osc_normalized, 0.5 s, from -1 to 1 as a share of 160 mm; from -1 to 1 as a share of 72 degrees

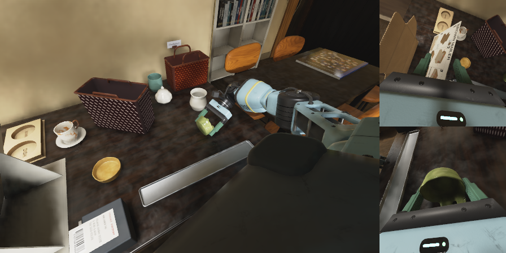R 531 -435 40, 6 82 -57, 100 -8 -1, 92. L 551 243 423, 63 -4 -77, -8 -100 -1, 55. Base. Head -40 47. Camera 186 -52 579, 52 -45 -73, -65 -76 0

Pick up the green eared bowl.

[0.008, 0.005, 0.184, -0.033, 0.027, -0.024, -0.49, 0.000, 0.000, 0.000, 0.000, 0.000, 0.000, -0.01, 0.000, 0.000, 0.000, 0.000, 0.000]
